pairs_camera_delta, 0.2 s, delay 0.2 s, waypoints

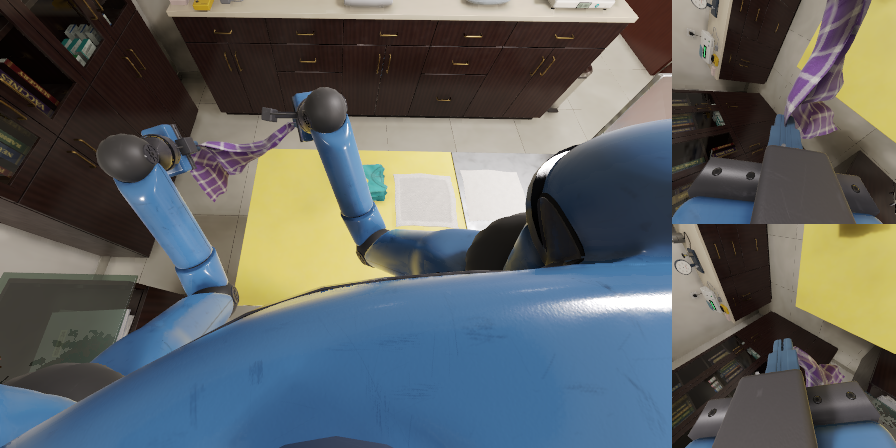R -94 -263 637, -33 -29 90, 17 92 36, 2. L -351 -186 604, -9 -37 93, 27 89 38, 2. Base. Camera 1740, 0 -40 -91

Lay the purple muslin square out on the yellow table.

R: position x=+0 y=+0 z=+0 rotation rx=-0.6 ry=+0.1 rz=+0.4 grip=-1 | L: position x=-5 y=+2 z=-1 rotation rx=-0.4 ry=+0.0 rz=+0.1 grip=+3 | base forward=-1 left=+0 turn_left=+0.0
